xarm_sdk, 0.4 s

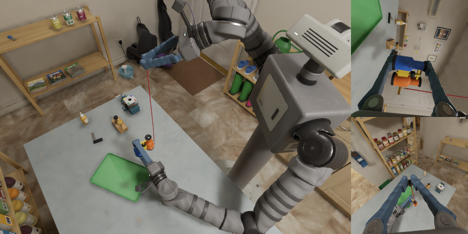R 578 1 613, 86 -12 -50, -14 -99 0, 8. L 658 35 149, 50 -86 -2, 2 -1 100, 91. Camera 550 498 1003, -8 -59 -80, -99 10 2
right.set_servo_cartesian([578.2, 1.0, 613.1, 179.7, -60.0, -7.6])
right.set_gripper_position(53)
left.set_servo_cartesian([658.1, 34.7, 148.9, 91.0, 0.8, 30.2])
left.set_gripper_position(625)

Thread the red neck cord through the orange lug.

right.set_servo_cartesian([578.2, 1.3, 613.0, 179.7, -60.0, -7.6])
right.set_gripper_position(54)
left.set_servo_cartesian([657.3, 33.8, 151.3, 90.9, 0.9, 30.1])
left.set_gripper_position(563)
